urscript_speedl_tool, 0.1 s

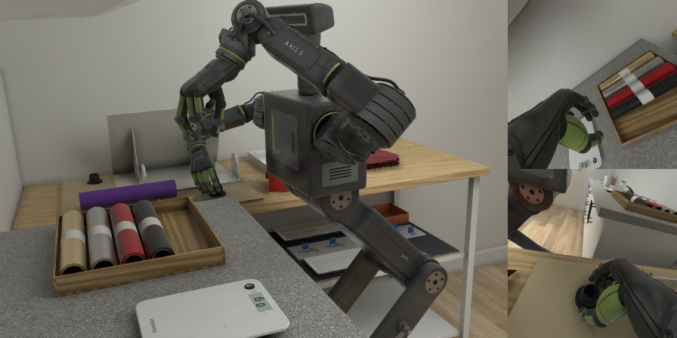R -151 542 1690, 37 93 -6, -2 -5 -100, 51, tips 15 14 124, 21 79 125, 4 79 126, -12 80 122, -27 81 109. L -105 203 980, 0 100 0, 92 0 38, 26, tips 15 -26 124, 24 -67 125, 6 -67 125, -10 -40 66, -21 -39 60. Base. Camera 579, -1 28 96, 100 5 0

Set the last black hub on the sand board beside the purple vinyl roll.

speedl(in_tool([0.008, 0.001, -0.031, 0.00, 0.00, 0.00]), a=5) # right
rq_move(119) # right
set_thumb([0.000, 0.000, 0.000]) # right
set_index([0.000, 0.000, 0.000]) # right
set_middle([0.000, 0.000, 0.000]) # right
set_ring([0.000, 0.000, 0.000]) # right
set_little([0.000, 0.000, 0.000]) # right
speedl(in_tool([0.000, 0.000, 0.000, 0.00, 0.00, 0.00]), a=5) # left
rq_move(186) # left
set_thumb([0.000, 0.000, 0.000]) # left
set_index([0.000, 0.000, 0.000]) # left
set_middle([0.000, 0.000, 0.000]) # left
set_ring([0.000, 0.000, 0.000]) # left
set_little([0.000, 0.000, 0.000]) # left
set_base([0.000, 0.000, 0.00])
